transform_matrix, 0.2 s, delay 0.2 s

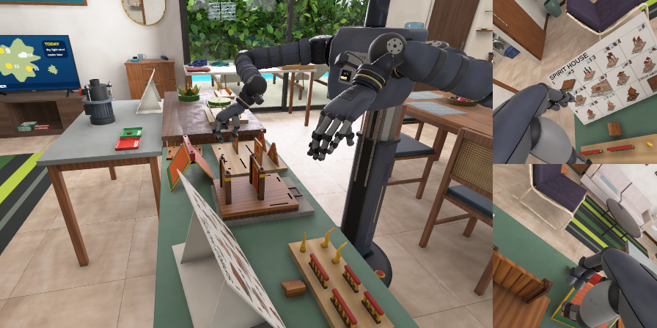R 561 -167 238, 5 -2 -100, 95 -30 6, 22, tips 15 28 124, 24 65 125, 7 65 125, -10 40 66, -21 39 59. L 550 319 383, 0 0 -100, -100 0 0, 96, tips 15 12 123, 21 -106 124, 4 -106 125, -13 -107 122, -28 -104 102. Base. Camera 1028 725 632, -47 -76 -44, -85 52 1
right matrix: 0.305 0.951 0.054 0.561 0.952 -0.304 -0.025 -0.167 -0.007 0.059 -0.998 0.238; gripper: 0.022; thumb: 0.015 0.028 0.124; index: 0.024 0.065 0.125; middle: 0.007 0.065 0.125; ring: -0.010 0.040 0.066; little: -0.021 0.039 0.059
left matrix: 0.000 -1.000 -0.001 0.550 -1.000 0.000 -0.001 0.319 0.001 0.001 -1.000 0.383; gripper: 0.096; thumb: 0.015 0.012 0.123; index: 0.021 -0.106 0.124; middle: 0.004 -0.106 0.125; ring: -0.013 -0.107 0.122; little: -0.028 -0.104 0.102
base: 0.000 0.000 0.000

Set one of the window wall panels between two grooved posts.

right matrix: 0.297 0.954 0.048 0.507 0.955 -0.295 -0.030 -0.249 -0.014 0.054 -0.998 0.248
left matrix: 0.000 -1.000 0.001 0.550 -1.000 0.000 0.000 0.320 0.000 -0.001 -1.000 0.382
